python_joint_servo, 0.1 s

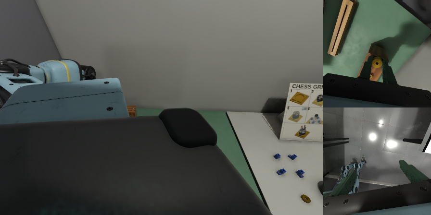R joints 17 116 10 99 118 -98 13, 350 -508 434, 0 0 -100, 0 -100 0, 110. L joints 99 134 -110 81 -82 67 -62, -47 762 120, 1 0 -100, 11 99 0, 24. Torso joints 491. Base. Head 70 40. Camera 78 80 624, 26 72 -64, 94 -34 0
right.servo_j([0.289, 2.027, 0.183, 1.726, 2.060, -1.706, 0.224])
right.gripper.move(0.110)
left.servo_j([1.727, 2.345, -1.915, 1.412, -1.432, 1.175, -1.078])
left.gripper.move(0.024)
torso.move(0.491)
base.move(0.000, 0.000, 0.000)
head.move(1.220, 0.700)

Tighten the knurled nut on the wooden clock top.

right.servo_j([0.286, 2.028, 0.183, 1.726, 2.060, -1.705, 0.224])
left.servo_j([1.727, 2.341, -1.916, 1.408, -1.430, 1.179, -1.263])
left.gripper.move(0.018)
